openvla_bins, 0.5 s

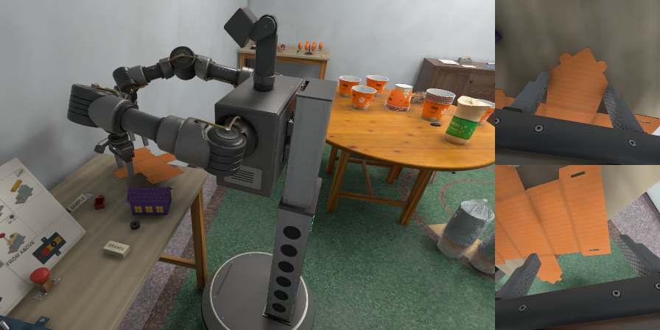R -478 -107 1248, 10 90 42, -73 -22 65, 110. L -485 19 1129, -4 84 54, -74 -39 55, 77. Base. Camera 712, 4 -84 -54

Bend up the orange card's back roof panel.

129 162 146 128 128 128 255 128 128 128 128 128 128 172 128 128 128
